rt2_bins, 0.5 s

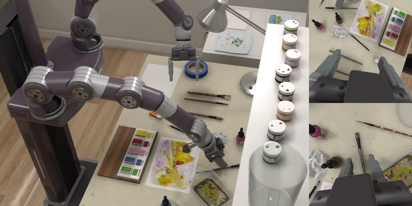R 682 -66 60, 41 19 -89, 43 -91 0, 40. L 474 171 235, 13 -51 -85, -97 -23 -1, 94. Base. Camera 853 -1153 1484, -26 66 -71, 95 30 -7

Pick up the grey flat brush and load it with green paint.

0 131 129 113 127 127 130 197 128 128 128 128 128 128 0 128 128 128
